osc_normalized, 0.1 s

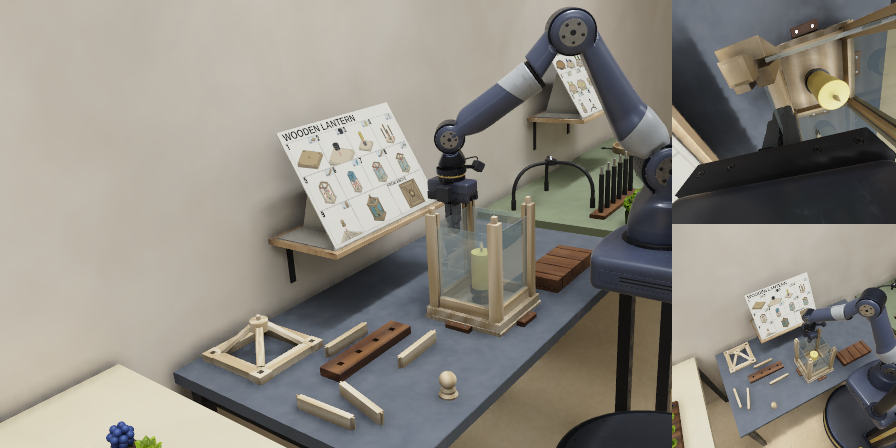R 461 237 916, 0 0 -100, -100 0 0, 3. Base. Camera -384 1561 1462, 65 -70 -31, -75 -65 -9

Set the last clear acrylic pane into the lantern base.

[0.000, 0.000, 0.000, 0.000, 0.000, 0.000, 1.00, 0.000, 0.000, 0.000]
